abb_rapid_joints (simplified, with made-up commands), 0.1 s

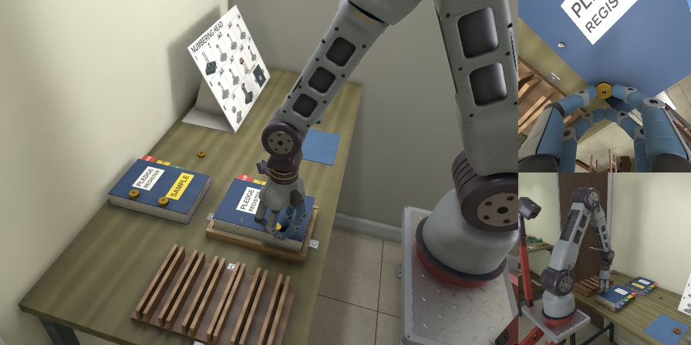R joints -4 23 135 6 26 129, 631 36 81, -6 4 -100, -65 -76 1, 18, tips 18 -17 147, 18 17 147, -18 6 142, -18 -5 142. Torso joints 447. Base. Camera 548 630 747, 18 -74 -65, -96 -27 5
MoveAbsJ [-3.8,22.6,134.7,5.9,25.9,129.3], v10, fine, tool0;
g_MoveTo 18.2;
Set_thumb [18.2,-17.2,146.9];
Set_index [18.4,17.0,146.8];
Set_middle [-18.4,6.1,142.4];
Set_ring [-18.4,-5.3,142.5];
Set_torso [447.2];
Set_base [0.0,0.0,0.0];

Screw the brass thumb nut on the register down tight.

MoveAbsJ [-3.7,22.4,135.1,9.4,23.8,153.8], v150, fine, tool0;
g_MoveTo 3.3;
Set_thumb [18.2,-0.4,140.0];
Set_index [17.4,-6.5,136.1];
Set_middle [-18.4,-2.9,138.3];
Set_ring [-18.4,4.7,137.4];
Set_base [0.0,-0.1,0.0];
